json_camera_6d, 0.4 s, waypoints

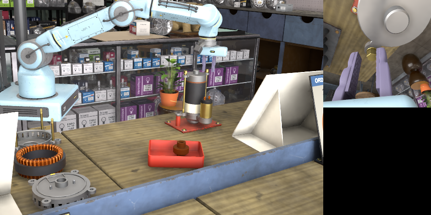R 171 -154 1559, -4 96 29, -97 -11 23, 24. Base. Camera 527, 3 -96 -29
{"arm": {"position": [0.171, -0.154, 1.559], "rotation": [-0.251, 0.268, -0.930, -0.967, -0.112, 0.229], "gripper": 0.024}, "base": [0.000, 0.000, 0.000]}

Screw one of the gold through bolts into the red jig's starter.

{"arm": {"position": [0.171, -0.154, 1.559], "rotation": [-0.253, 0.267, -0.930, -0.967, -0.113, 0.230], "gripper": 0.000}, "base": [0.000, 0.000, 0.000]}
